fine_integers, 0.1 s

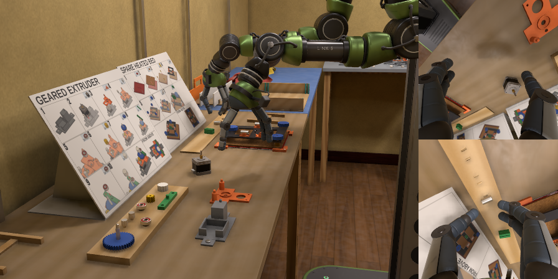R 570 -150 63, -4 2 -100, -95 32 4, 34, tips 0 -26 145, 12 25 147, -12 25 146. L 369 327 97, 1 0 -100, 71 71 0, 122, tips 0 70 146, 12 -69 147, -12 -69 147. Base. Camera 146 1482 444, 26 -93 -28, -97 -26 -2
56951,-14959,6279,18132,-25374,-588,3416,0,-2622,14528,1151,2481,14683,-1152,2527,14648,36941,32737,9716,11999,28981,25,12155,0,7002,14578,1151,-6864,14697,-1151,-6861,14678,0,0,0

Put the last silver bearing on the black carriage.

57006,-14945,5940,18180,-25333,-567,3438,0,-2588,14593,1151,2491,14678,-1152,2539,14643,36960,32737,9677,12001,28983,33,12149,0,6996,14583,1151,-6930,14705,-1152,-6928,14685,3,21,1
